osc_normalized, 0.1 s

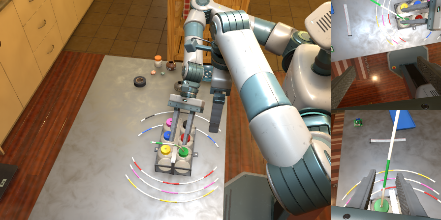R 484 144 232, 7 73 -68, 96 -22 -14, 42. L 369 246 538, 0 0 -100, 0 -100 0, 128. Camera 392 838 1167, 13 -66 -74, -98 -20 0

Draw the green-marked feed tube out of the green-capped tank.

[-0.003, 0.028, -0.025, 0.000, 0.000, 0.000, 0.67, 0.000, 0.000, 0.000, 0.000, 0.000, 0.000, -1.00]
